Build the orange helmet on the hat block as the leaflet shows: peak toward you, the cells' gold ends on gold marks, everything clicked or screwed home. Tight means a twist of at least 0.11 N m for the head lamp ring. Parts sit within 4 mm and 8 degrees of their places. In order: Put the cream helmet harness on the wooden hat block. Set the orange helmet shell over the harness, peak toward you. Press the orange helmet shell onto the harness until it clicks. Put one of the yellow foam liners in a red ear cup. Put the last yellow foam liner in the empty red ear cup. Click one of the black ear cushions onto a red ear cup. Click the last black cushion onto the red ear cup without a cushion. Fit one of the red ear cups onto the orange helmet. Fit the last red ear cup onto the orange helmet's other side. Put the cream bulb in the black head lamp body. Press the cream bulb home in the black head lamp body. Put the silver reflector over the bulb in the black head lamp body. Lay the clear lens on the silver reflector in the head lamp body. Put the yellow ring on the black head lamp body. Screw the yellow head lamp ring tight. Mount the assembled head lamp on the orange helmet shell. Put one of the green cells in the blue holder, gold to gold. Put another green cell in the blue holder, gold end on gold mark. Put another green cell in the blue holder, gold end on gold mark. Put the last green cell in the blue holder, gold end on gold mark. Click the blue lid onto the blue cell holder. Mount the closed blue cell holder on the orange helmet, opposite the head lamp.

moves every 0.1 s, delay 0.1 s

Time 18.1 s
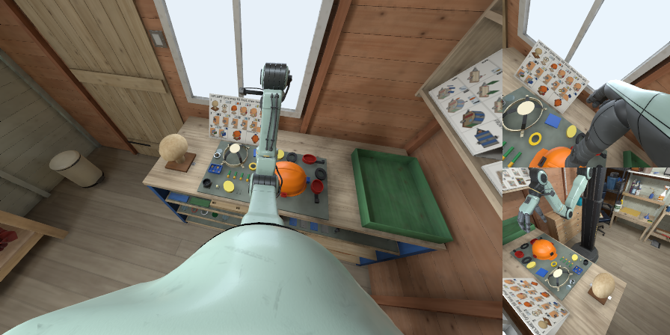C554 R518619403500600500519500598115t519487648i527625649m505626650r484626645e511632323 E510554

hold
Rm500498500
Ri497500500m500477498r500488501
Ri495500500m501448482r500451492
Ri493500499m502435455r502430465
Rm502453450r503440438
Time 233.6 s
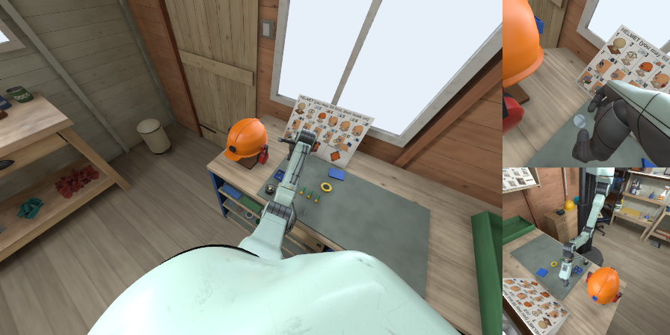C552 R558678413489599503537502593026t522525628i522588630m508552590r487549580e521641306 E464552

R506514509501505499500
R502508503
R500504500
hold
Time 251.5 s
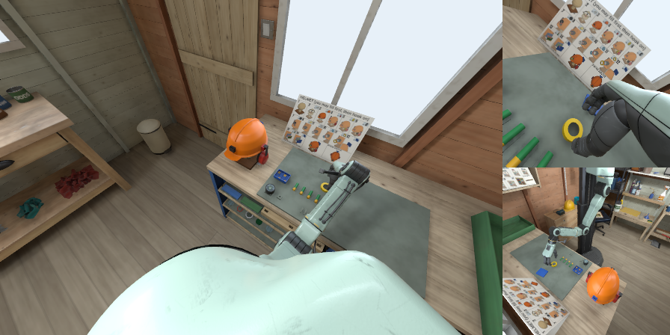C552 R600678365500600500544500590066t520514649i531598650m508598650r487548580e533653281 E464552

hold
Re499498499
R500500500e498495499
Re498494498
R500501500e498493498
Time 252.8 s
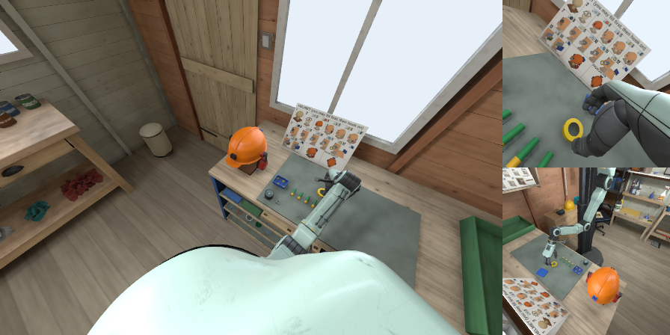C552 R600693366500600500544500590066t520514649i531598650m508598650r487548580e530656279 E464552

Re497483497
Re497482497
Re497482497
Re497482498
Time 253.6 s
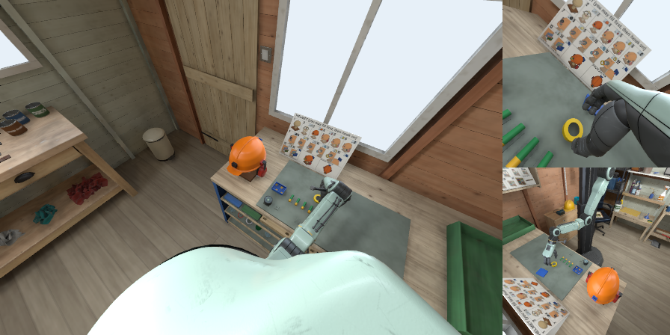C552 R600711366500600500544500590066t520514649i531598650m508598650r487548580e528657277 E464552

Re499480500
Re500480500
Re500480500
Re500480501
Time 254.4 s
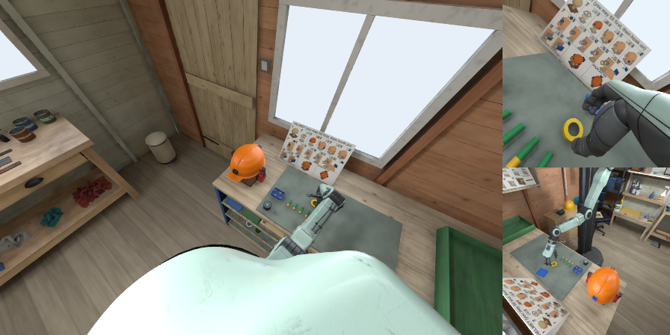C552 R600726366500600500544500590066t520514649i531598650m508598650r487548580e529656278 E464552

hold
hold
hold
hold
hold
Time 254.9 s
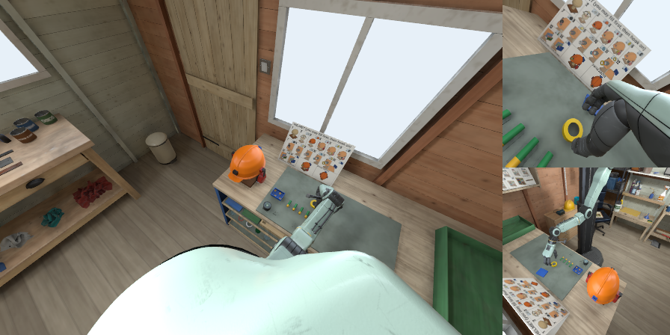C552 R600728366500600500544500590066t520514649i531598650m508598650r487548580e529656278 E464552

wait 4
R499504500500501500500
R499511500
R499518500
R500522500
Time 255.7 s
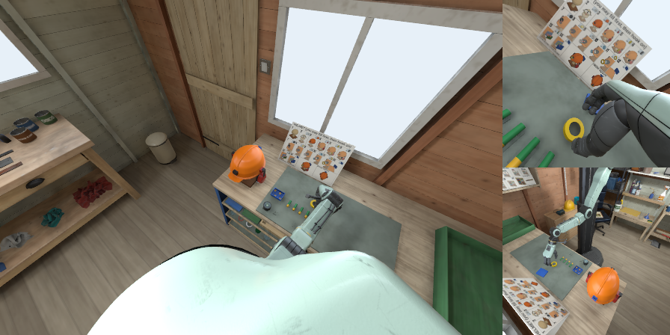C552 R600730366500600500545500589066t520514649i531598650m508598650r487548580e529656278 E464552

R500520500
R500515501
R500510500
R500505499500500500500
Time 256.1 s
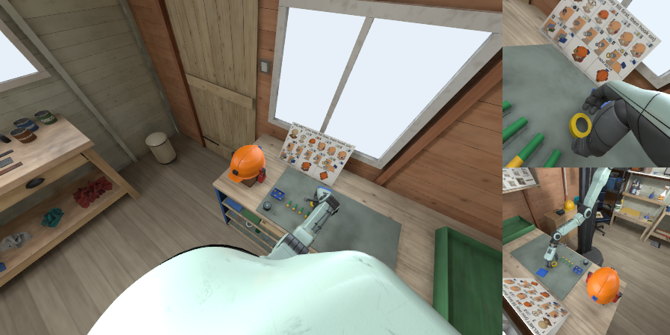C552 R600739366500600500545500589066t520514649i531598650m508598650r487548580e531654280 E464552

R500502500
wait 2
Rt500502500i500498500m500498500
Rt500505500i500495500m500495500
Rt500509500i500491500m500492500
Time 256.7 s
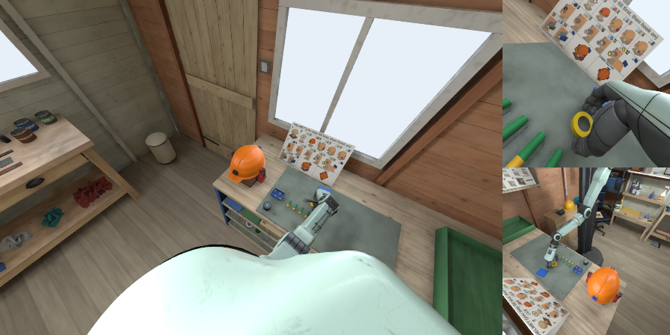C552 R600740366500600500545500589065t520514649i531598650m508598650r487548580e532653281 E464552

Rt500511500i500489500m500490500
Rt500511500i500489500m500489500
Rt500498500i500501500m500495500
Rt500504499i500499499m500500499r500500499
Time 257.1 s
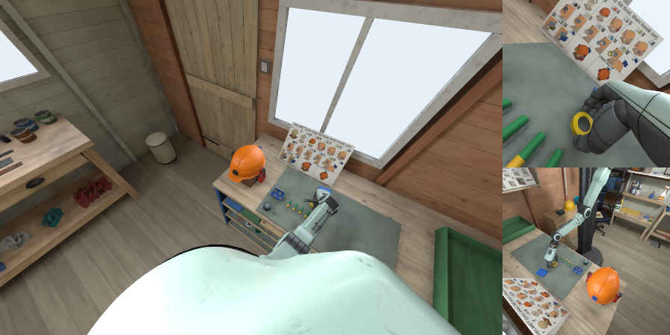C552 R600740366500600500545500589049t520520649i531588650m508589650r487548580e532653281 E464552

Rt501510498i499497499m500499498r500500496
Rt501515498i499494499m500497499
Rm500495499r500500496
Ri499493499m500493499r500500497
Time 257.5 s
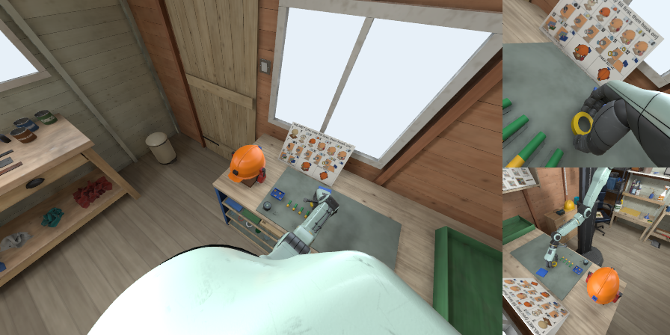C552 R600740366500600500545500589049t520521648i531588650m508589649r487548577e532653281 E464552

Ri499492499r500500497
Rr500500497
Rr500501497
hold
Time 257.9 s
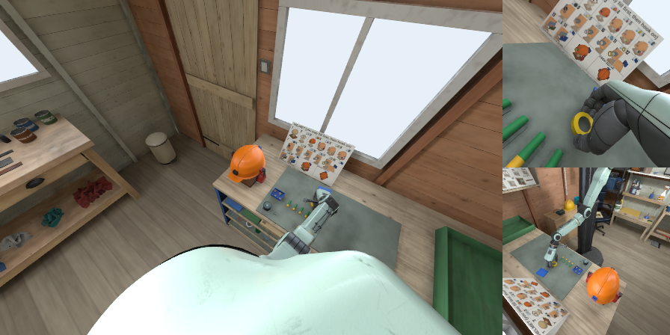C552 R600740366500600500545500589048t520521649i531588650m508589650r487549574e532653281 E464552

Rt501513498r500501497
R499497499
R498492499500499500500r500501497
R495484500500495500500
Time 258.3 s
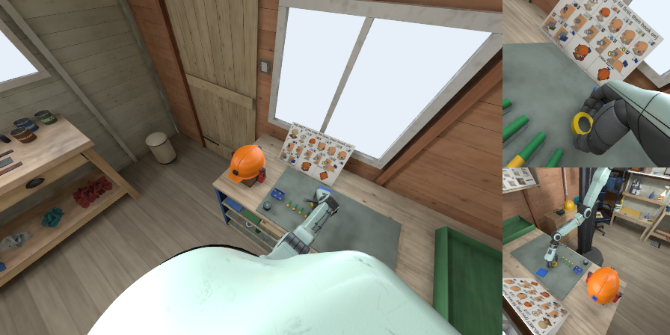C552 R599740366500600500545500589048t520521649i531588650m508589650r487550570e531654280 E464552

R489479499500490500500
R480477499500484500500r500501499
R472476498500479501500
R464479498500475501500
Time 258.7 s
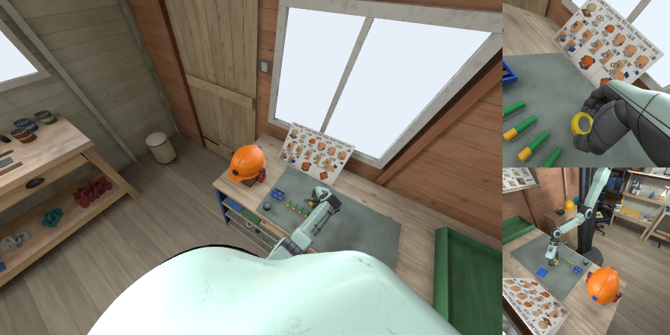C552 R594731365501600500531500595048t520521649i531588650m508589650r487551568e528657277 E464552

R459483498500472501500
R457487497499471501500
R456488497499471501500
R455490497500472501500
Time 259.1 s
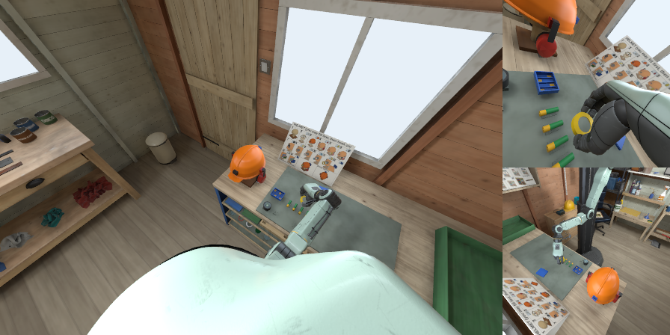C552 R577723365501600500491500600048t520521649i531588650m508589650r486551567e524659274 E464552

R455491497500472502500
R454492497499471502500
R454494497499471501500
R454496497500472501500
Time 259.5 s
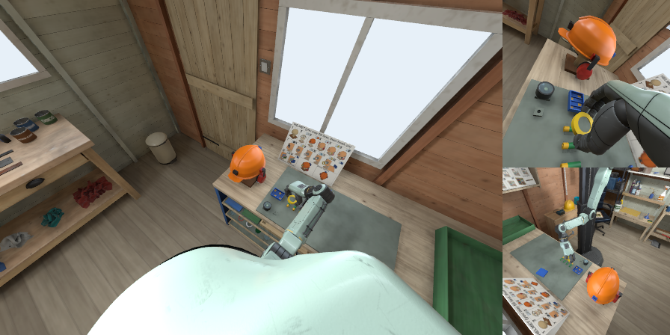C552 R557719364501600500450500587048t520521649i531588650m508589650r486551567e520660275 E464552

R454498497499472501500
R455501497499472501500
R458505498499473502500
R465510498499477502500
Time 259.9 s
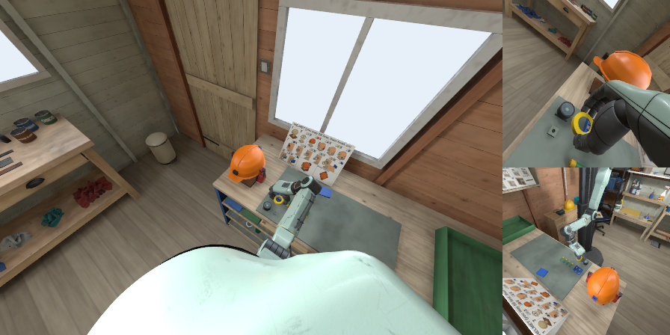C552 R537718363502600500418501558048t520521649i531588650m508589650r486551567e516660278 E464552

R474512498500482501500
R485511499500488501500
R493509500500494501500
R497505500500498500500
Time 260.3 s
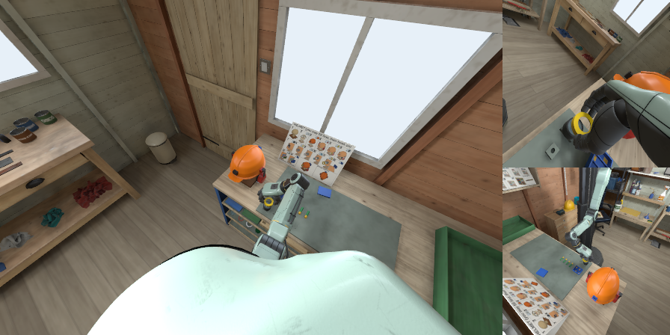C552 R526723362500600500405500533048t520521649i531588650m508589650r486551567e514659282 E464552

hold
hold
hold
hold
R500504498501500500500
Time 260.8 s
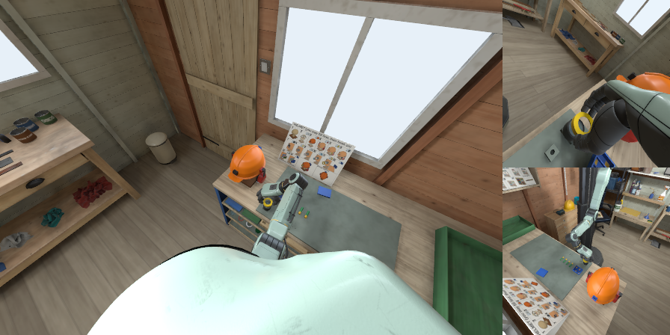C552 R525724362500600500405500531048t520521649i531588650m508589650r486551567e514659283 E464552

R499507497503499500500
R499510496504499499500
R499511496504500499500
R499509497
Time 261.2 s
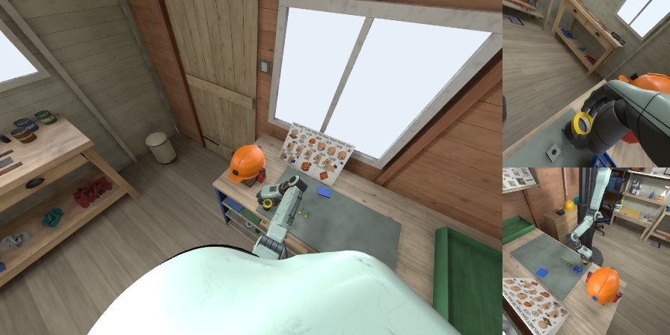C552 R524727361501600504405500530048t520521649i531588650m508589650r486551567e513660280 E464552

R500505499
R500502502t500513498i500493499
R500501502
R500500502
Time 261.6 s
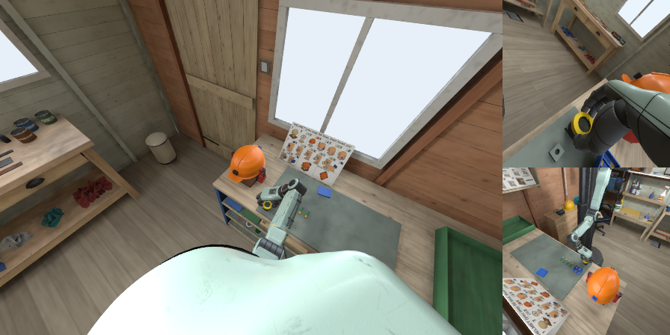C552 R524730361501600506405499530048t520521649i531588650m508589650r486551567e512661279 E464552

R501500502
R501500501499500500500
R500501500498500501500
R500502501496500501500
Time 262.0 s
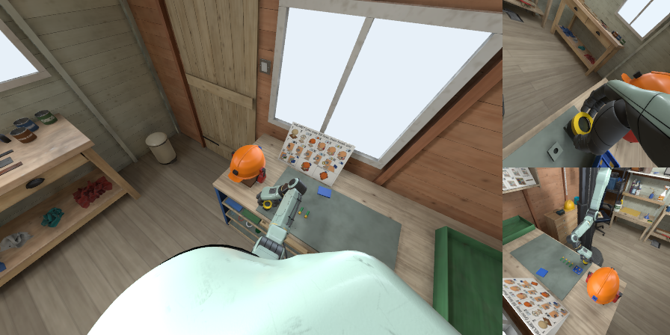C552 R525730361501600505405500530048t519521649i531588650m508589650r486551567e513660281 E464552

R500502501495500501500
R500501501496500501500
R500502500
hold
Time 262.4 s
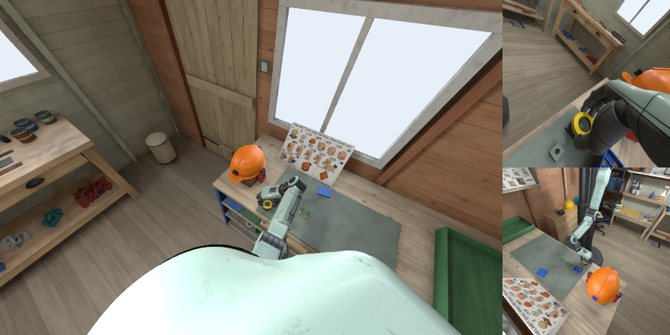C552 R524731361499600499405500530048t519521649i531587650m508589650r486551567e515658284 E464552

hold
R499501499501511500500
R499501499501524499500
R499502499501533499500
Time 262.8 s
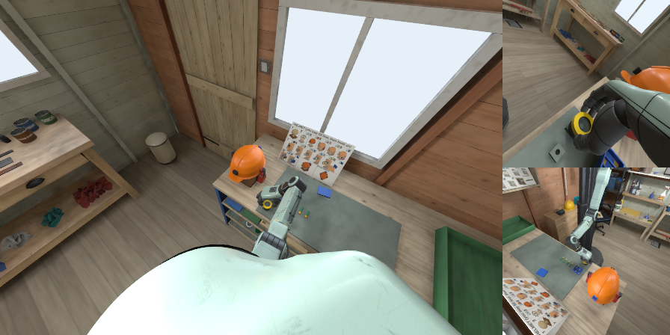C552 R524731361499600499407499536048t519521648i532587650m508589650r486551567e514659282 E464552

R499502499501539500500t502513498
R500501499500540500500
R500501500500536500500
R500502500501534499500
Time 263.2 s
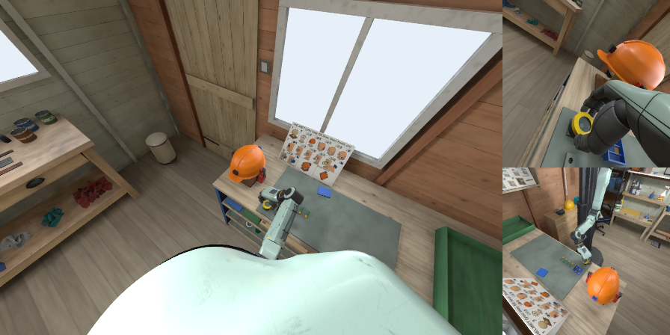C551 R524731362499600499440500580048t519522648i532587650m508589650r486551567e505666267 E464552

R500501500501533499500
R500501500500529499500
R500501500500526500500
R500501500500525500500
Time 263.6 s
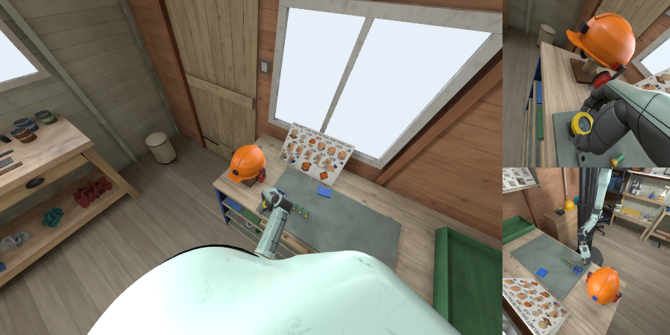C551 R525731362499600500484500599048t519521648i532587650m508589650r486551567e498669256 E464552

R500501500500525499500
R500501499500525499500
R500501499500525499500
R500501500500525500500
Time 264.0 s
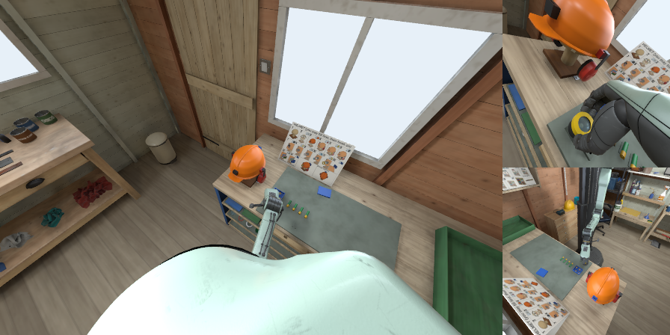C552 R524731362499600500518501598048t520521648i532587650m508589650r486551567e494670251 E464552

R500501500500524500500
R500501500500524499500t502513499
R500501500500526499500
R500501500500527500500
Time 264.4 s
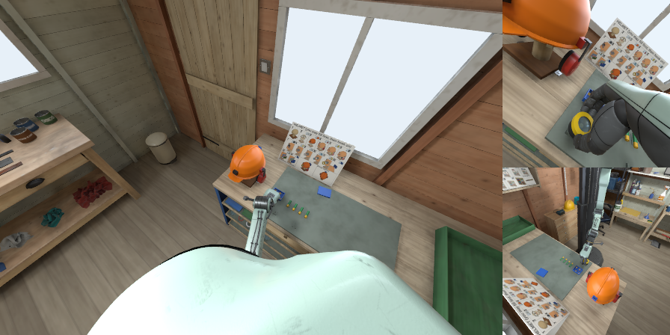C552 R525731362499600500557500582048t520521649i532587650m508589650r486551567e493670251 E464552

R500501500499527500500
R501501500499528500500
R501501500499531500500
R500501500499533500500
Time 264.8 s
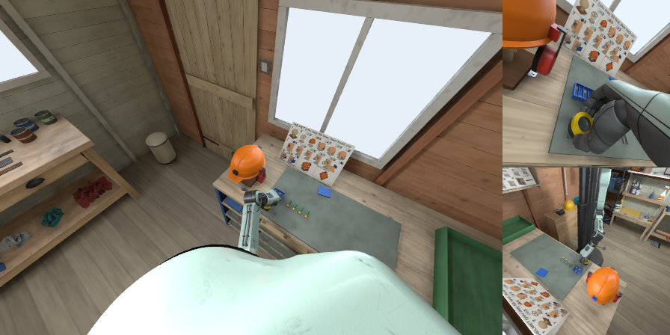C552 R525731362499600501586500551048t520521649i532587650m508588650r486551567e493669257 E464552

R500501500499536500500
R501501500499539500500
R501501500499541500500
R501500500499543500500
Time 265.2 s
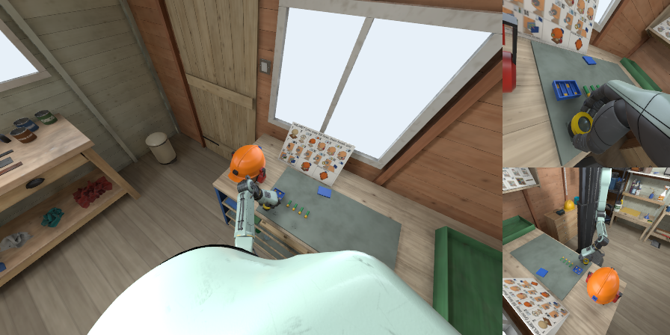C552 R525731362500600501600500497048t520521649i532587650m508588650r486551567e492665273 E464552

R501500500499543501500
R501501500499542501500
R501500500499542501500
R501500499499542501500
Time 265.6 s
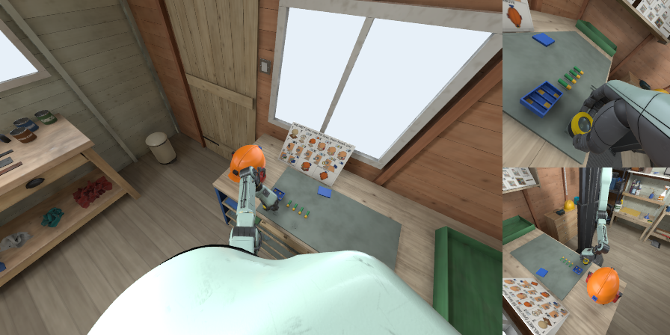C552 R525731362500600501582501443048t520521649i532587650m508588650r486551567e494656293 E464552

R501500499499537501500
R500500499499531501500e515470532
R500500499499519501500
R501500500500507501500
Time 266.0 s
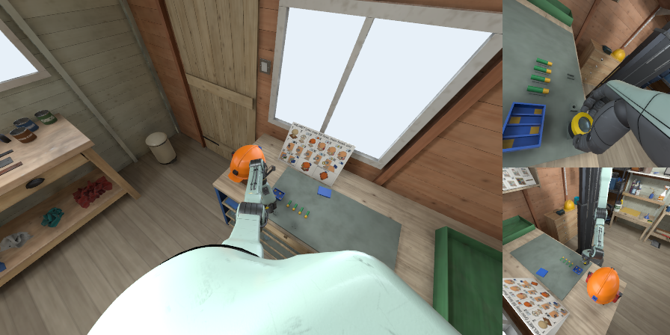C552 R525731361501600500532500405048t520521649i532587650m508588650r486551567e500644309 E464552

R501500500500502501500
hold
hold
R499500501t501512498i499495499
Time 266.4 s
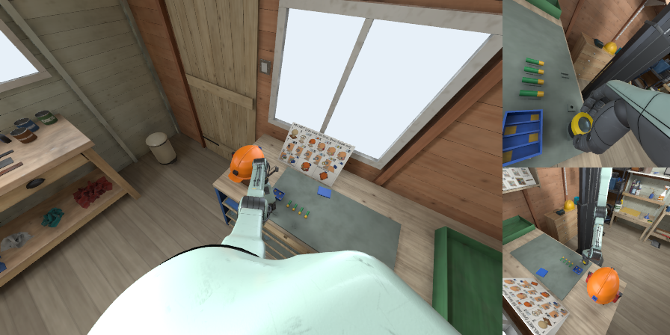C552 R526732362500600500525500403048t520521649i532587650m508588650r486551567e502642312 E464552

R498500501500501501500t500505499i499498499m500498499
R498500501t500499500i500501500m500501500
R499500501500500500500
R499500501500493500500t500499500
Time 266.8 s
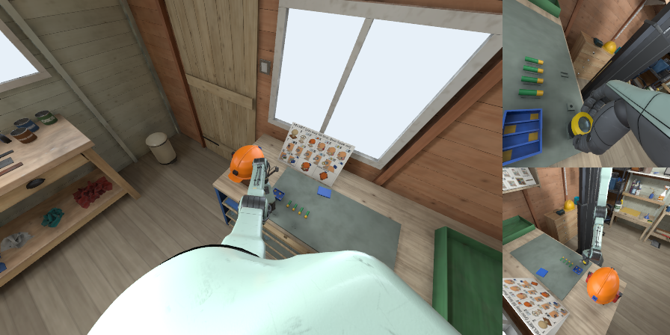C552 R525732362499600500524500403050t520520649i531588650m508589650r486551567e501641312 E464552

R499500501500483500500t500499500i500501500m500501500
R499501500500473500500t500498500i500502500m500502500
R499501499501465500500t500495500i500506500m500506500r500499502
R499501499501461499500t500497500i499507500r500498506
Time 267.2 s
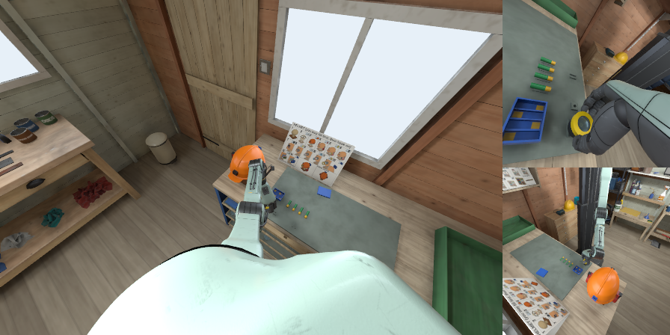C552 R525732362499600499547500412053t520519649i532590650m508591650r486551567e498647307 E464552

R499501499501459499500i499505500r500499506
R500501499501458499500t500501500i499501500r500499507
R500501499501458499500r500499506
R500500499501458500500r500499505
